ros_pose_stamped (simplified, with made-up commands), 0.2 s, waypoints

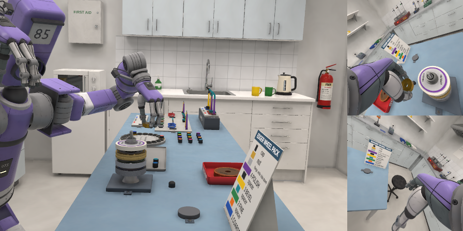R 370 -198 364, 0 0 -100, 100 0 0, 96, tips 15 -12 123, 21 106 124, 4 106 125, -13 107 122. L 396 292 200, 0 1 -100, -94 34 0, 33, tips 15 -23 124, 24 -71 125, 6 -71 125, -10 -43 56. Base. Camera 1038 -720 427, -47 87 -17, 88 48 3
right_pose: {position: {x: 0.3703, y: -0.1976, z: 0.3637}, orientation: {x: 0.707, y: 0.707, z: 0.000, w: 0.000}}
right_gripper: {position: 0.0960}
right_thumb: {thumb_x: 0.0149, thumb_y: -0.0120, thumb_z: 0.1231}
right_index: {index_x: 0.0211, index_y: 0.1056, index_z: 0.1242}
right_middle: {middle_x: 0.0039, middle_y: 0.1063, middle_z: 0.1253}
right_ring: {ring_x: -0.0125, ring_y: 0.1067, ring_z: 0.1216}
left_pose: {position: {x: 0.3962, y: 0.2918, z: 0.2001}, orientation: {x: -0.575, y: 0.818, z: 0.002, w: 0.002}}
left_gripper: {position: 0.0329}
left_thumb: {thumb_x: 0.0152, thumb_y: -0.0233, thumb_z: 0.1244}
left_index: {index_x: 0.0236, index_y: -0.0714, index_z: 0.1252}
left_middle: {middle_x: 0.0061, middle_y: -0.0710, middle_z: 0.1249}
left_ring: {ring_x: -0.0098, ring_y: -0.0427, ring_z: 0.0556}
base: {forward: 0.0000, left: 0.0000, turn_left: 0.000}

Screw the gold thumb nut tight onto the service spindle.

right_pose: {position: {x: 0.3704, y: -0.1978, z: 0.3638}, orientation: {x: 0.707, y: 0.707, z: 0.000, w: 0.000}}
left_pose: {position: {x: 0.3848, y: 0.2474, z: 0.2181}, orientation: {x: -0.574, y: 0.819, z: 0.001, w: 0.000}}
left_gripper: {position: 0.0178}
left_thumb: {thumb_x: 0.0167, thumb_y: -0.0373, thumb_z: 0.1213}
left_index: {index_x: 0.0234, index_y: -0.0639, index_z: 0.1242}
left_middle: {middle_x: 0.0060, middle_y: -0.0662, middle_z: 0.1229}
left_ring: {ring_x: -0.0098, ring_y: -0.0428, ring_z: 0.0556}
base: {forward: -0.0001, left: -0.0002, turn_left: 0.000}
